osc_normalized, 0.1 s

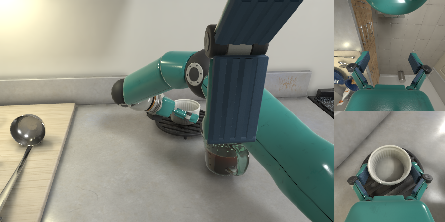R 192 -775 39, -75 -43 -50, -50 87 1, 96. L 302 -35 393, 0 0 -100, 0 100 0, 96. Camera 349 37 477, -11 -88 -47, -99 12 2

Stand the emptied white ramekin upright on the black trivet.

[0.053, 0.033, 0.052, 0.000, 0.000, 0.000, -1.00, 0.000, 0.000, 0.000, 0.000, 0.000, 0.000, -1.00]
